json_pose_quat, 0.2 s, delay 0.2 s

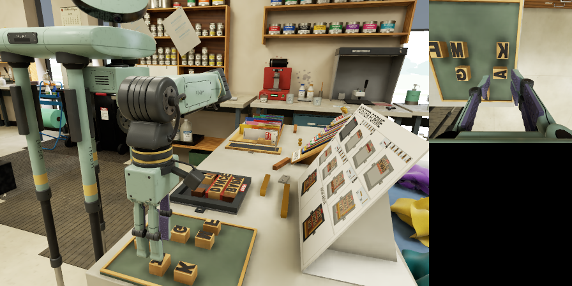R 572 -470 65, 0 0 -100, 1 -100 0, 41. Base. Camera 787 -818 365, -29 91 -29, 95 31 2
{"arm": {"position": [0.572, -0.470, 0.065], "rotation": [0.000, -1.000, -0.005, -0.002], "gripper": 0.041}, "base": [0.000, 0.000, 0.000]}

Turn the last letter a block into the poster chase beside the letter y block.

{"arm": {"position": [0.574, -0.468, 0.040], "rotation": [-0.003, -1.000, -0.001, 0.001]}}
